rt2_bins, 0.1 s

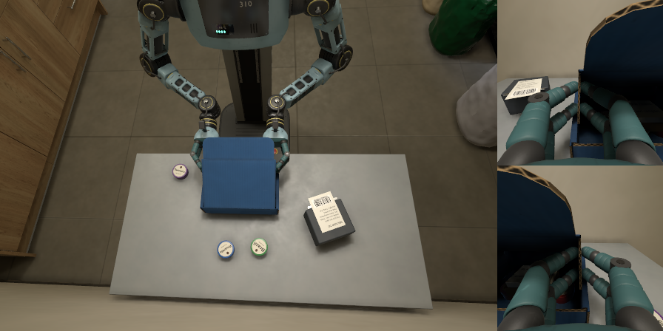R 496 -105 118, 100 1 -3, 1 -100 1, 1, tips 19 -9 131, 19 9 131, -19 9 131, -19 -8 131. L 495 124 119, 100 0 -3, 0 -100 -2, 0, tips 19 6 130, 19 -8 130, -19 -9 130, -19 6 131. Base. Camera 823 116 966, -36 -8 -93, -4 100 -7

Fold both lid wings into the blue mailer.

0 128 128 128 128 128 128 212 128 122 128 128 134 128 128 134 128 128 122 128 128 128 128 128 128 128 255 128 128 128 128 128 128 128 128 128 128 128 128 128 128 128
